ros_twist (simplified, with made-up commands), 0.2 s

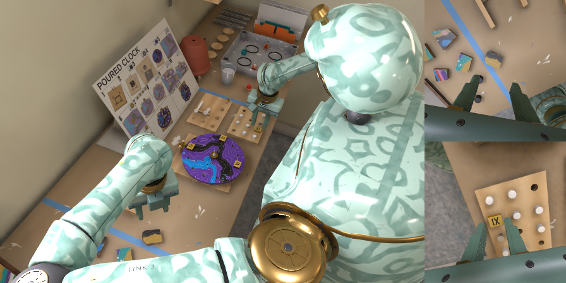R 327 -352 49, -1 0 -100, 99 14 0, 30. L 364 172 157, 1 0 -100, -56 -83 -1, 50. Base. Camera 79 463 867, 31 -59 -75, -84 -54 9

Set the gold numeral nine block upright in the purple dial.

right_twist: {linear: {x: 0.000, y: -0.003, z: -0.006}, angular: {x: 0.00, y: 0.00, z: 0.00}}
right_gripper: {position: 0.030}
left_twist: {linear: {x: 0.000, y: 0.000, z: 0.000}, angular: {x: 0.00, y: 0.00, z: 0.00}}
left_gripper: {position: 0.050}
cmd_vel: {linear: {x: 0.000, y: 0.000}, angular: {z: 0.00}}
